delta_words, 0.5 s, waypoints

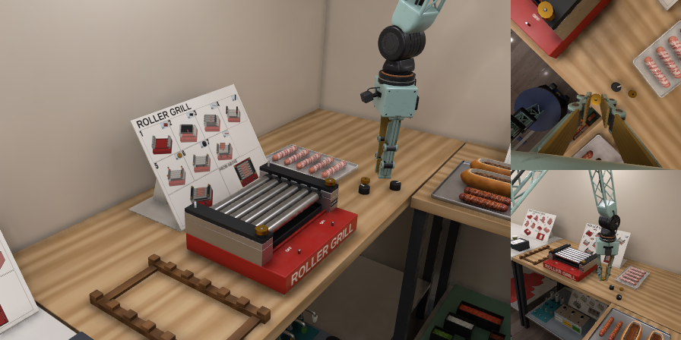R 357 576 1268, -1 100 1, -2 -1 100, 25. Base. Camera 688, 1 42 91, 100 -1 0

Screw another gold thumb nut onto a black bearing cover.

R left 83 up 54 near 41 ccw 25 tipright 1 close 25
